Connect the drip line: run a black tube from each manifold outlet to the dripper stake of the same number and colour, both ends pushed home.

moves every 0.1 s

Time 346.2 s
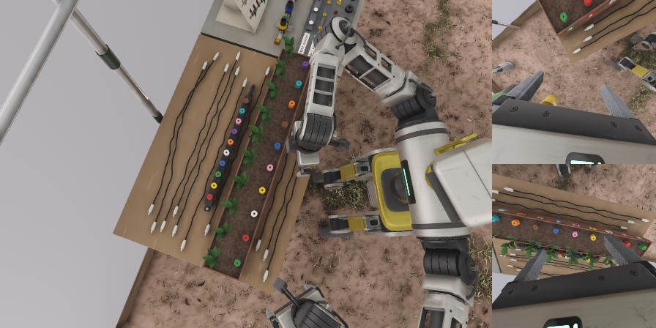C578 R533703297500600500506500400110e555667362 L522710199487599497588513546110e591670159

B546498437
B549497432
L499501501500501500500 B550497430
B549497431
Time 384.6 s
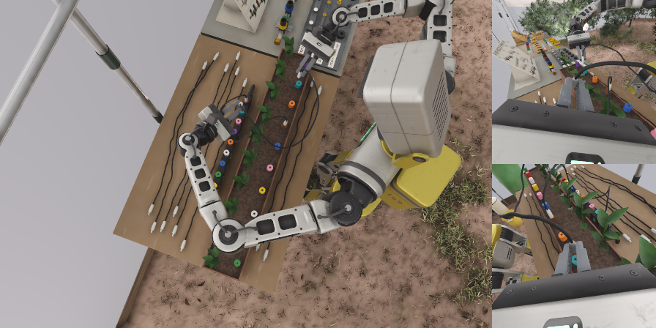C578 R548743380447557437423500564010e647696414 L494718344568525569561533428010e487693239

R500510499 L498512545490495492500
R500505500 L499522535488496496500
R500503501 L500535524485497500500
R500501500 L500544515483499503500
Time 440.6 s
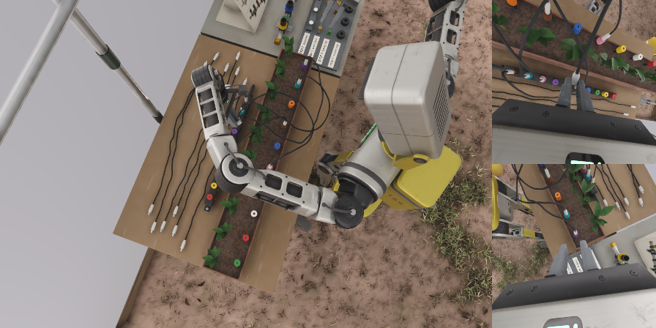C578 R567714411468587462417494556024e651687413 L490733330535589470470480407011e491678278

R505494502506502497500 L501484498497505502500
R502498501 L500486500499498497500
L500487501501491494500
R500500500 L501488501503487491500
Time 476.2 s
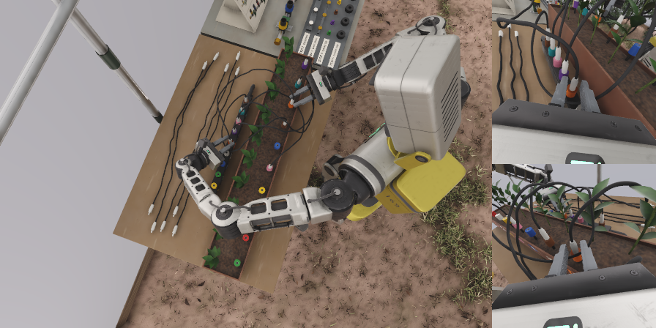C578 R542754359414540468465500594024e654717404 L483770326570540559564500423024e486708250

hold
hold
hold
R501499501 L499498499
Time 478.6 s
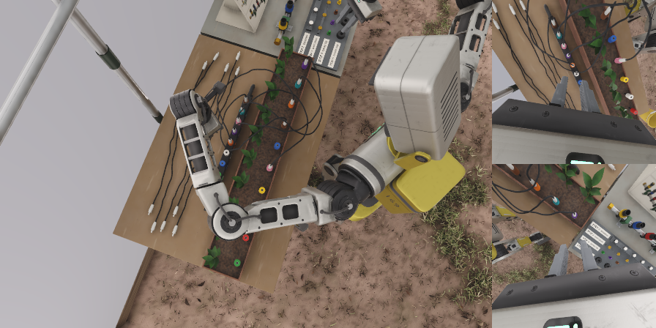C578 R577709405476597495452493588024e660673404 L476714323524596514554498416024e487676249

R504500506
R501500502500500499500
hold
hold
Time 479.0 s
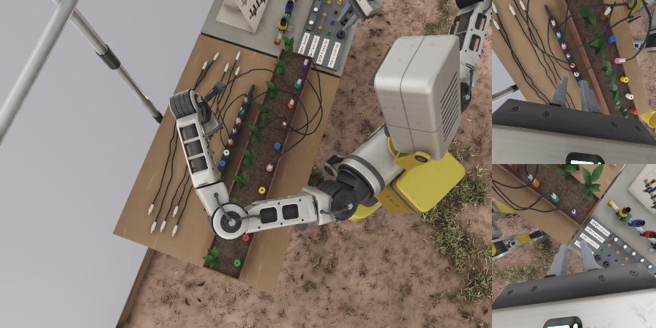C578 R578709406477597495452493587024e660673404 L476714323525596514554498416024e487676249

hold
hold
B502500507
B505500519
B508500533
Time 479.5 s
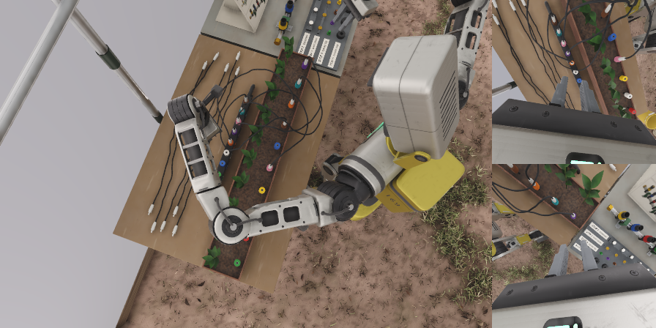C578 R572709405477597494449493586024e657673406 L474714319524596515558498418024e487676247

R498501500 L499501499 B511501546
B514501557
L499500499 B516501565
R499500500 B517501569
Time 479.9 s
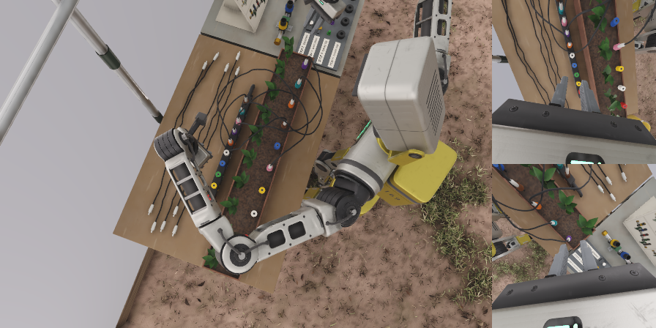C578 R547709401479597490434493575024e632673416 L466714299521596519572498430024e492676231

B518501571
L500500499 B518501570
B516501565
B514501557
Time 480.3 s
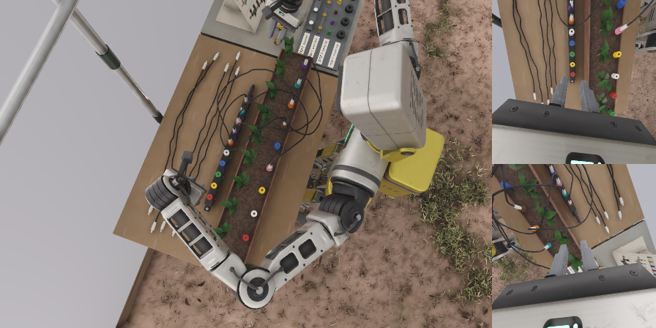C578 R519709391481597486420493559024e598673424 L462714274517596523584498446024e501676213

B511500548
L500500501 B509500536
R501500501 B505500522
L500500501
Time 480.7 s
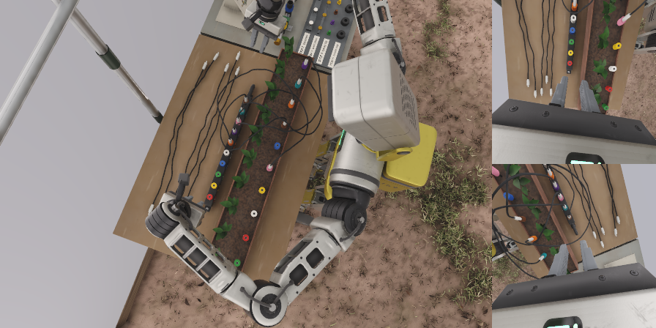C578 R507709385483597484415493551024e580673425 L461714263514596525589498455024e508676204

R502499501 L501499501
hold
L500500501
hold
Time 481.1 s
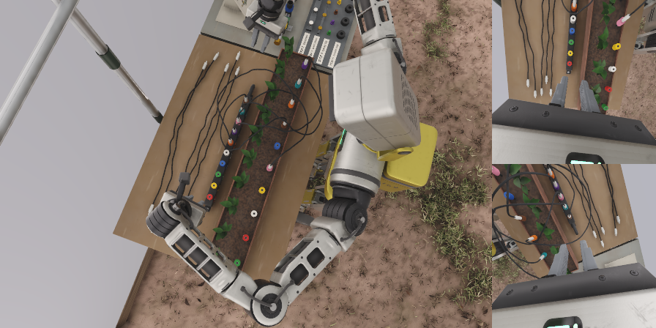C578 R508709385483597484415493552024e581673425 L462714263514596524589498455024e508676204

hold
L500500500
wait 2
R496504505502500499500 L497505499498500501500
R491509512505500497500 L493511499495499502500
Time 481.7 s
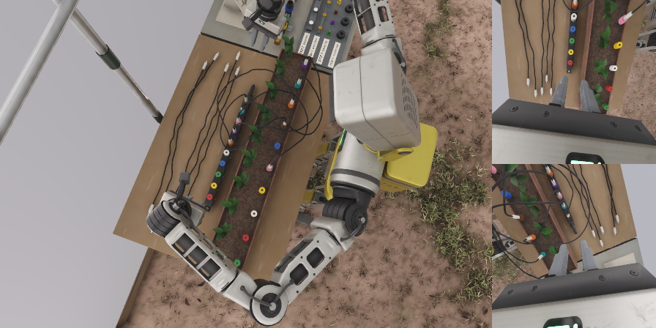C578 R507710387484598486415493552024e580673425 L461715263513597522589498455024e508676205

R484517520508500495500 L487521497491498503500
R479523526511500493500 L482529495487498504500
R476529530513501491500 L478535493485498505500
R475533530513501491500 L475539490484497507500
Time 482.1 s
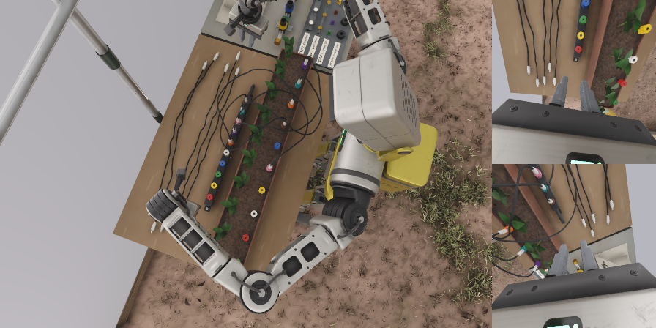C578 R498721399496600503414495551024e570674421 L452729261506600503591495459024e503677210

R479537525513500491500 L473541487483497508500
R484541520514500490500 L474542485483498508500e487505519
R489547514515500490500 L475542483483498509500
R493550508515500491500 L476541481483498509500
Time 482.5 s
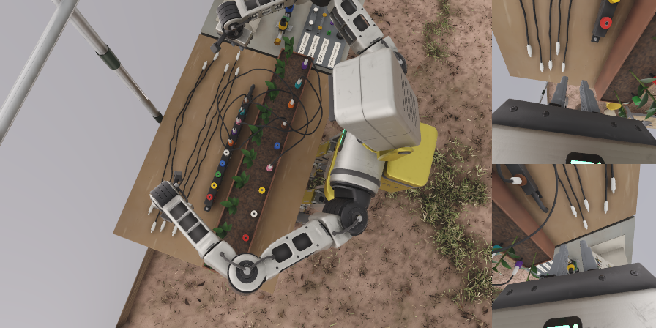C578 R492740406511596524414498550024e556678414 L441748254494597477593497463024e498679218

R495552504514500491500 L478542479483498508500
R496552503514500491500e471521476 L479541478484499508500
R497552503513499492500 L481541479485499508500
R497549503512499492500 L483539481486499507500e492526518
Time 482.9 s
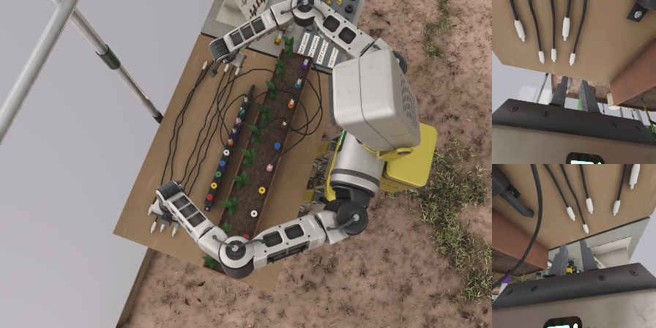C578 R490763408524587543413499550024e544689404 L432766244484587454594499465024e493687227

R498544503510500494500 L487535486489499505500
R498536501506500496500 L492530491493499503500
R499525501503500498500 L496521495497500502500
R500516500 L499514499
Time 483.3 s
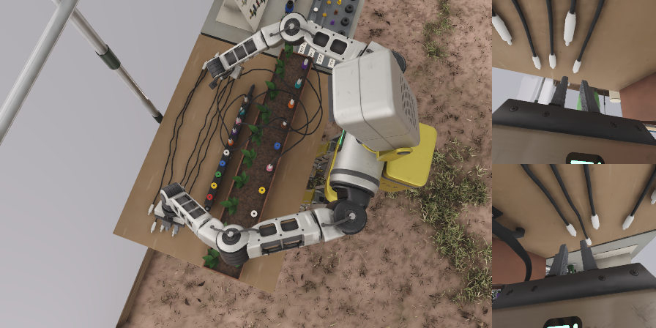C578 R489778409529582550413500550024e537700395 L429778241481582446594500466024e490697234

R500508500 L500507500
R500503500
R500501500 L500500500
hold
hold
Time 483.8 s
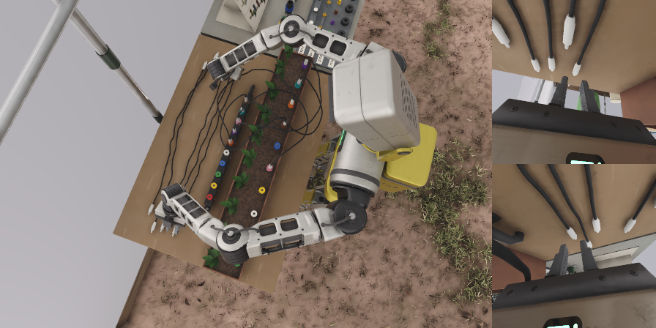C578 R489779409529582550413500550024e537702394 L429779241481582446594500466024e490698234

R501502500500500500503 L500502500
R501505499 L501505500
R502509499 L501509501
R502512498 L500512501
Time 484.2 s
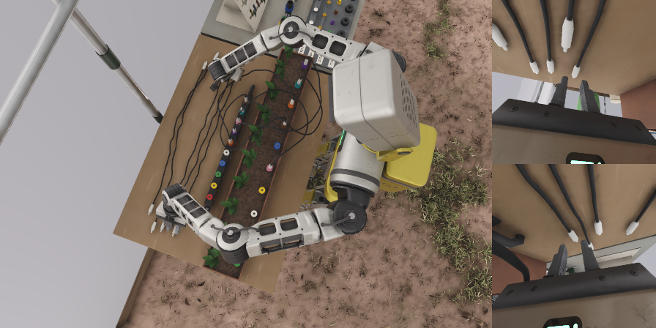C578 R490781408529582550413500550027e537703394 L429781241481582446594500466024e490699235

R502513499 L500513500500500501500
R501512499 L500512500
R500509499 L501510500
R500506500 L500507501
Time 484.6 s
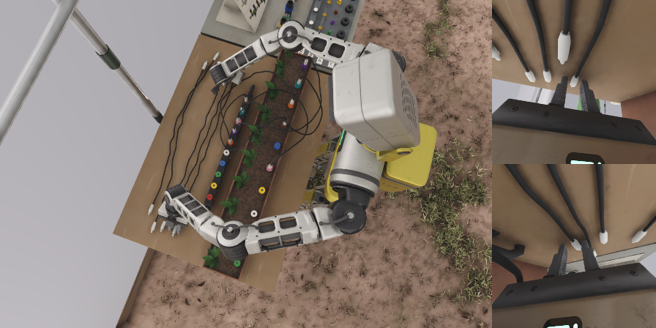C578 R490786408529582550413500550027e536706393 L429786241480582446594501466024e490703236

hold
hold
hold
hold
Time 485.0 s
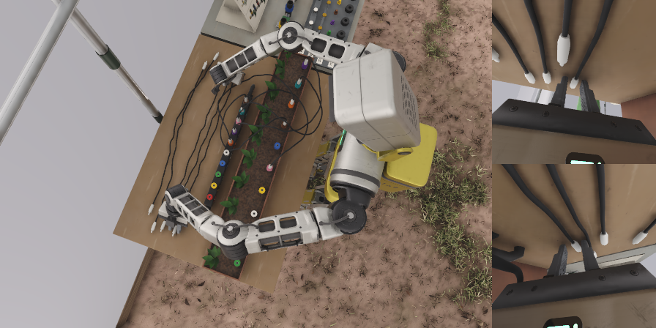C578 R490787408529582550413500550027e536707393 L429787241480582446594501466024e490703237

hold
hold
hold
R500501500500500500473 L500501500500500500476
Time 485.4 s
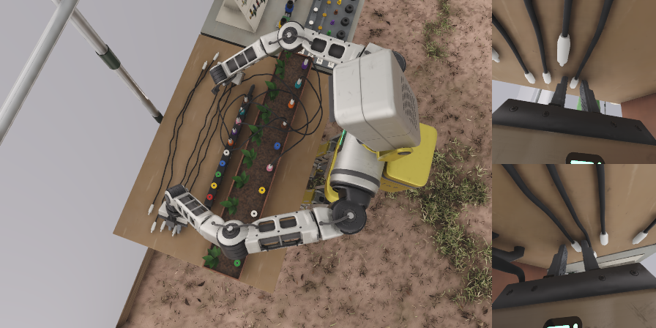C578 R490787408529582550413500550027e536707393 L429787241480582446594500466024e490703237

hold
hold
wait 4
R500500501
R500498501 L499498501
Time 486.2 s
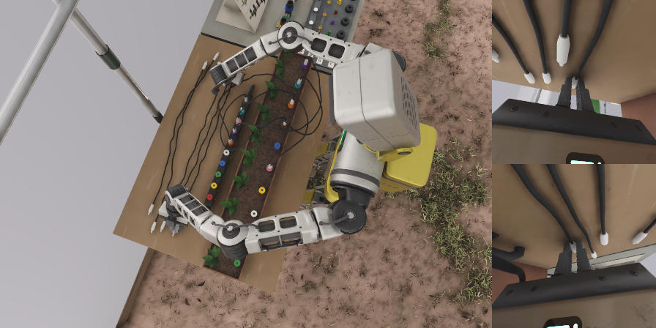C578 R491787408529582550413500550011e536707393 L429787241480582446594500466011e490703237

R498492501 L498493501
R496485500 L497484502
R492475501 L496474506
R488467502 L494466509
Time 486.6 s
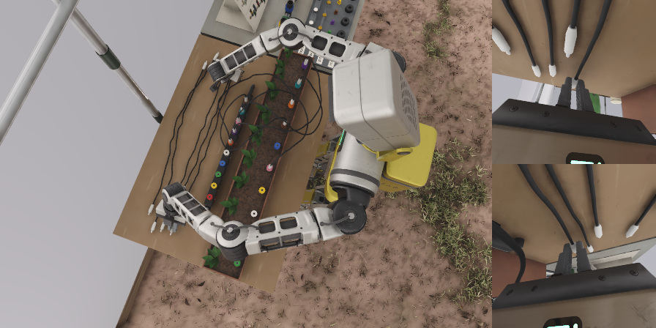C578 R489780408529582550413500550011e536703393 L428780242480582446594501466011e490699236

R485461501499501501500 L493459512501500500500
R485456501 L495456515502500499500
R491454502497501501500 L501455517505498499500
R499454503495502503500 L509455518507497499500
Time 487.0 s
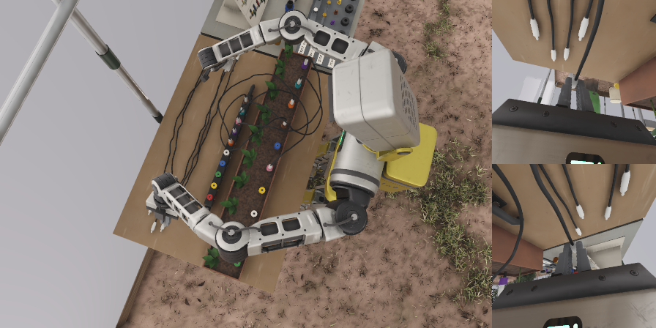C578 R483761409528583548414500551011e536694393 L426761249481584449594501467011e490690235

R508453504493503504500 L517456518510496499500
R515452504491504505500 L522457518513495498500
R518453503490504505500 L524459518514495498500
R518454503490504505500 L525460519513497498500
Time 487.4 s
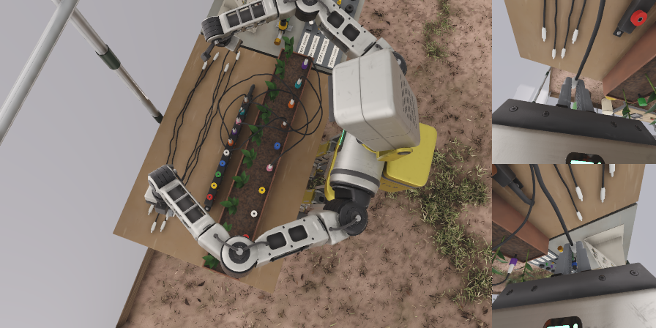C578 R488740411523591535416500555011e546681405 L435742257486592465596505474011e494680227

R520455502490504506500 L526460520513498498500
R524457501489504507500e536478524 L527461520514498499500e512483483
R528460500488503509500 L527461520514498499500
R530462499487503510500 L527461521514499498500
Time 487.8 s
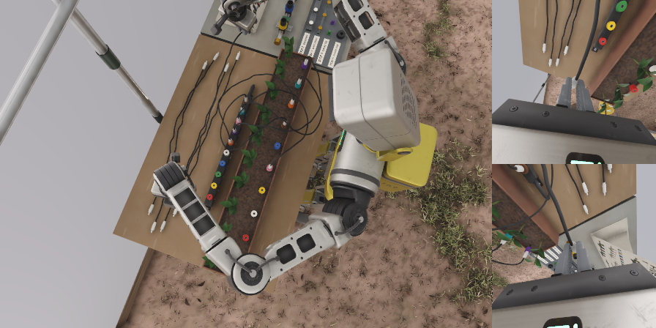C578 R499721411513597519419500559011e562672416 L447724266488598484597509478011e499673219

R531463499486502511500 L527461521513499498500
R531464498486502511500 L526462520513499499500
R529467498488502510500 L524466518512499499500
R524472498490502508500 L520471515511499499500
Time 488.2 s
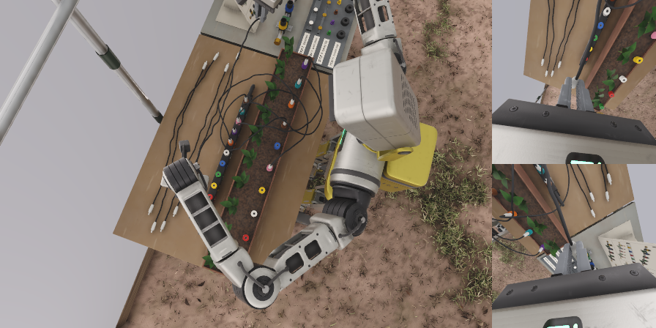C578 R512705410496600499421498562011e582671424 L459708275489599503597511481011e503669214

R516481499492502506500 L514479511508499499500
R510488500495501503500 L508488507505499499500
R504495500498500501500 L503495503
L500499501
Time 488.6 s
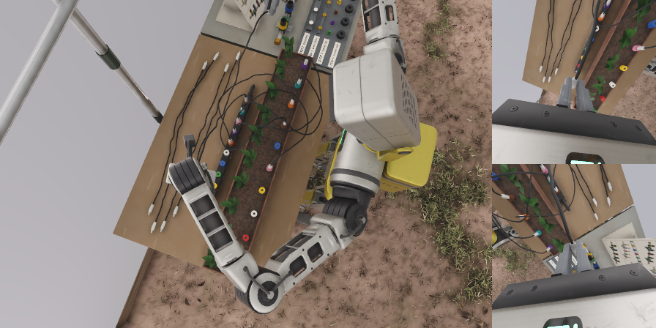C578 R518699410490599491423498563011e589672426 L463701278490599512598512483011e504668213

hold
R500500500
hold
hold
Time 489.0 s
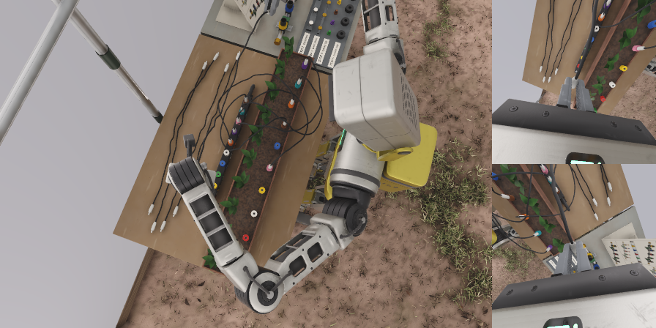C578 R518699410490599491423498563011e589672426 L463701278490599512598511483011e504668213

hold
L500501500
hold
hold
hold
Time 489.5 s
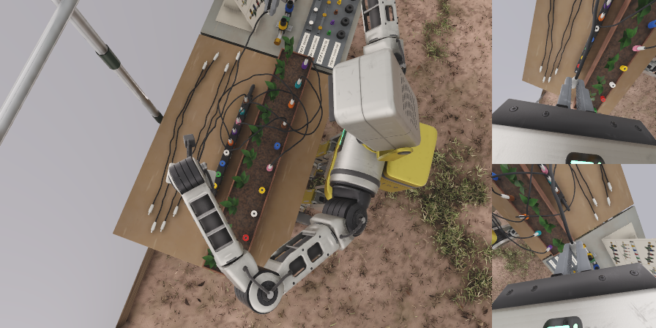C578 R517699410490599491423498563011e589672426 L463701278490599511598511483011e504668213

B494500500
B480500500
B464500500
B455500500
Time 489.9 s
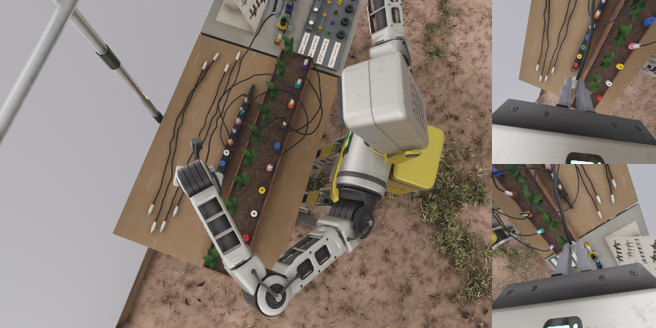C578 R524699407491599491423499563011e596672423 L470702276491599511598511483011e512668210

B456500500
L499500500 B466500501
B483500501
B497500503
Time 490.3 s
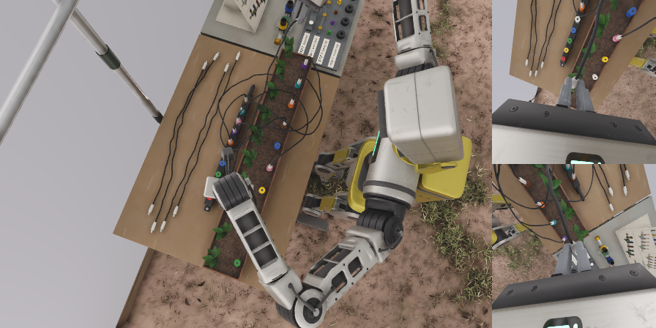C578 R540699402490599491422498563011e610672418 L485701270490599512598512483011e526668205

B503500511
B502500523
L501500498 B500500534
R500499498 B500500543
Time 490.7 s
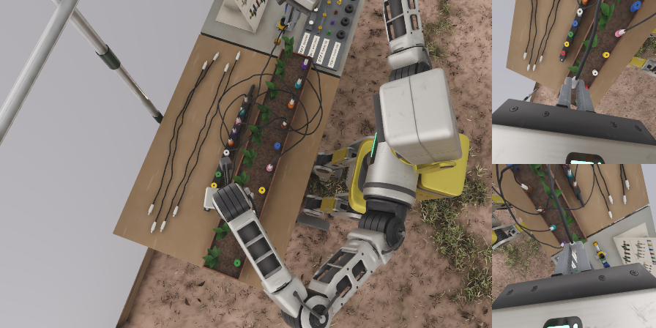C578 R532699397491599490419498558011e601672418 L486701262490599511599511489011e531668200

B500500551
L499500500 B500500559
B499500566
B499500571
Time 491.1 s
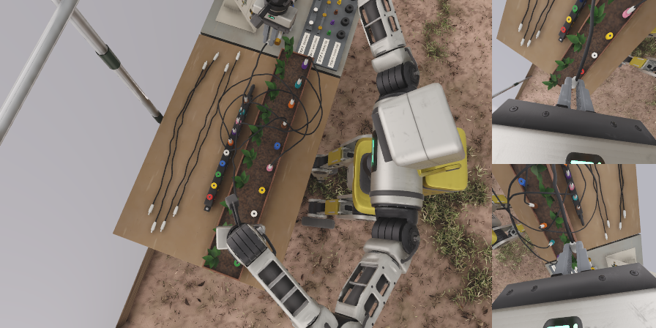C578 R514699380493599489410498543011e579672414 L493701239488599509599511507011e549669186

B500500574
L500500500 B500500577
B500500578
R500500499 B500500577
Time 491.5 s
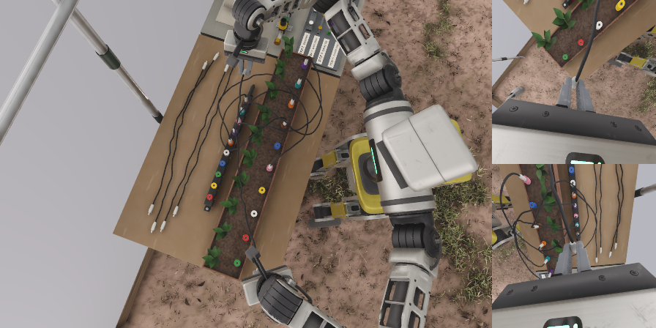C578 R496699354496599487402498520011e551672402 L509701212486599506595511530011e576669174

B500500574
R500500500 B500500571
B500500566
B500500559
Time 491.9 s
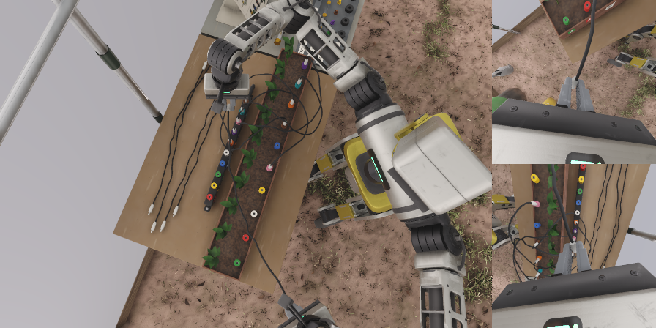C578 R485699326499599487400498498011e529672385 L529701191485599503586512550011e603669168

R500500501 B500500551
B500500543
R500500501 B500500534
L499500501 B500500523
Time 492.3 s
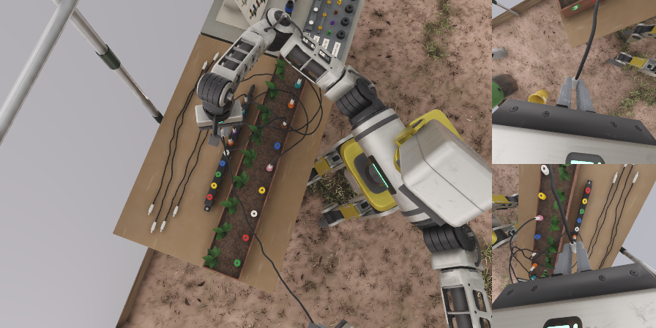C578 R482699309500599487401498484011e517672373 L544701180485599501578512562011e620669168

R500500501 B500500512
R500500502 L499500501
hold
hold
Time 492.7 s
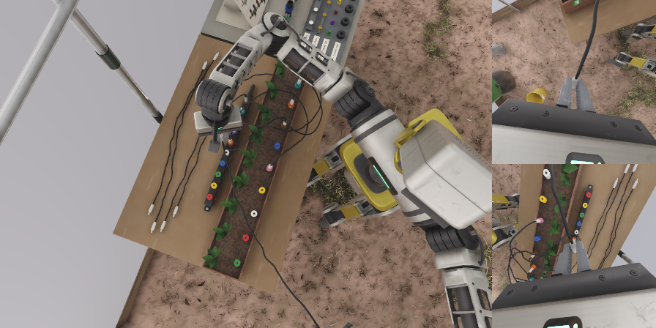C578 R481699306501599487402498482011e515672371 L546701179485599500577511563011e622668168

hold
R499505500498500500500 L496503504502500501500
R497512500494500500500 L490506510504500503500
R495521500490500500500 L482511519506499505500
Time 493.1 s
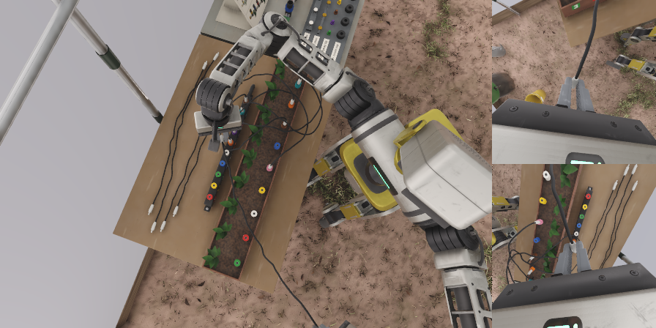C578 R481701306500598483402497482011e516674373 L544703181483599503576511564011e621669168

R493528500487500499500 L475516526508499507500
R492534498484499499500 L471520530511499508500
R490536494482499499500 L468521533512498509500
R488534485481499498500 L467522535513498510500
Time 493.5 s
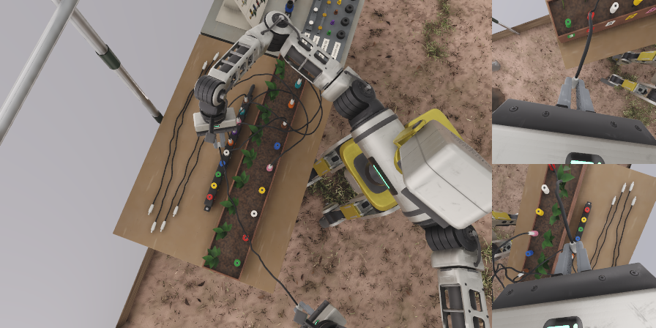C578 R477716305502592460402494483011e519684381 L531711194472594517574510567011e615674167

R487530476482499497500 L467522535513498510500e486512500
R486527467482499497500 L468522535513498510500
R485525461482498496500 L468522535513497510500
R485526460484500496500 L468523535514497510500
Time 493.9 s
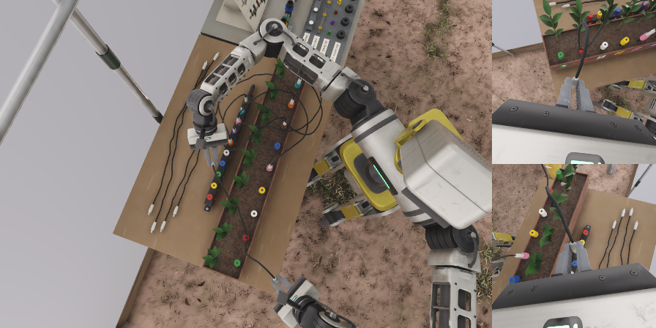C578 R471728291508577437402495482011e516690378 L517721209458584534570507571011e608680168

R485529462486502497500 L468523535514497511500
R486534466488506497500e488514482 L468523535513497511500
R486538470490509497500 L469523535512497511500
R488540476492509497500 L472524531511498510500e482522507
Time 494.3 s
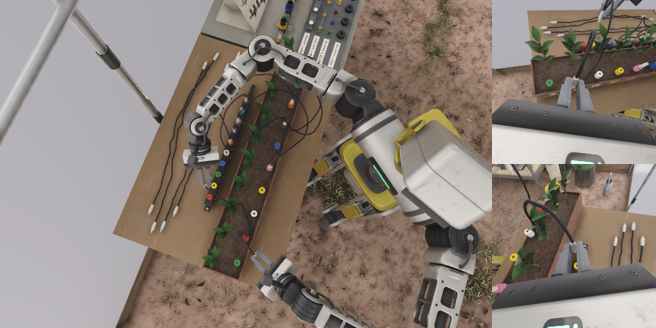C578 R464743276505564423401497490011e511696370 L503731225444569547566502575011e600690170

R492540481494508497500 L477525525510498509500
R495534488497506498500 L484525517507498506500
R497527493498503499500 L491523510504499503500
R499518497499501500500 L496517504
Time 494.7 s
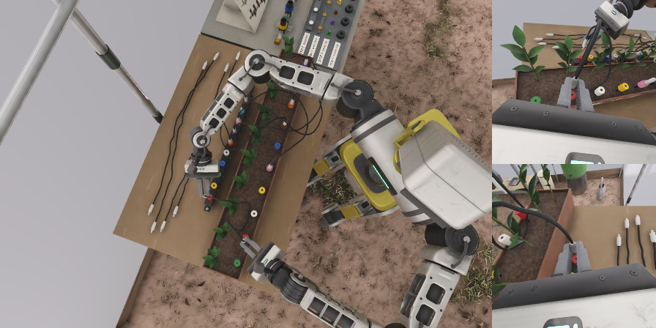C578 R461758271501559419400500499011e509705365 L496742233437558553564500577011e594699173

R500511499 L499511501500500501500
R500505500 L500506499
R500503500 L500504499
hold
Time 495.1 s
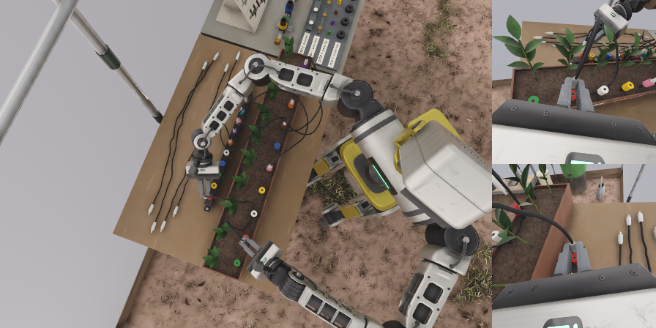C578 R461762270500559419400500500011e509707364 L495745234437557553564500577011e594701173

hold
hold
R503507502499500499500 L504507501
R506514503 L507514502501500500500
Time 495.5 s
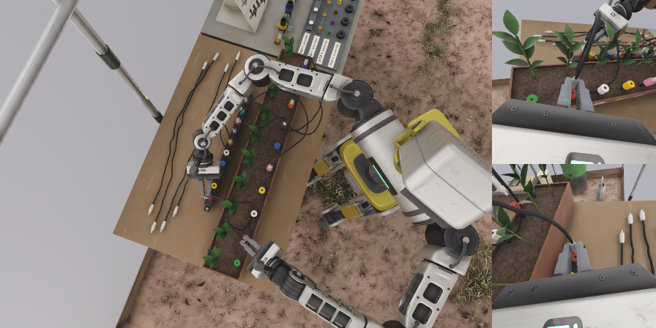C578 R462764271501558419400501499011e509708364 L496747234437557553564500577011e594702173

R505514503 L506514501
R503510501499500500500 L503510501
R502509501 L502510501
R501511500 L500511500
